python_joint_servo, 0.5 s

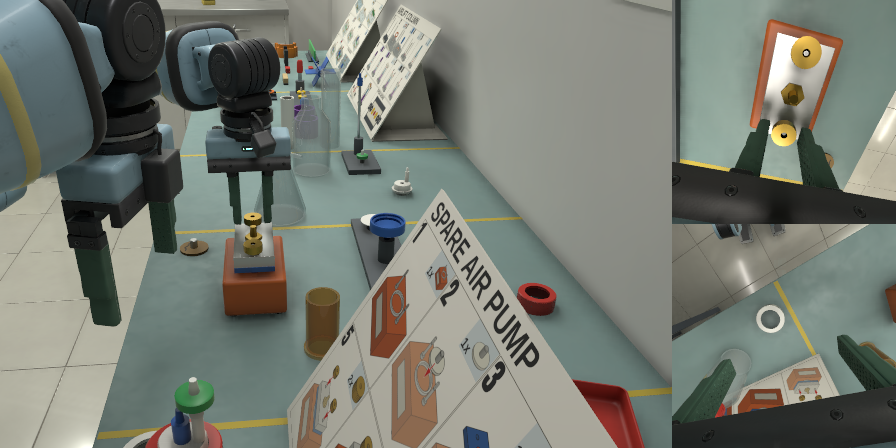R joints 151 1 -87 77 -63 99 -101, 456 63 207, 0 0 -100, 0 100 0, 110. L joints -24 110 71 107 105 -98 143, 464 394 108, 1 -1 -100, -96 -28 0, 31. Torso joints 319. Base. Camera 695 -375 494, -13 88 -45, 99 15 2
right.servo_j([2.642, 0.014, -1.521, 1.336, -1.095, 1.732, -1.769])
right.gripper.move(0.110)
left.servo_j([-0.420, 1.927, 1.247, 1.871, 1.825, -1.713, 2.497])
left.gripper.move(0.031)
torso.move(0.319)
base.move(0.000, 0.000, 0.000)

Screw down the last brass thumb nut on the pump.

left.servo_j([-0.420, 1.928, 1.246, 1.871, 1.824, -1.714, 2.488])
left.gripper.move(0.000)
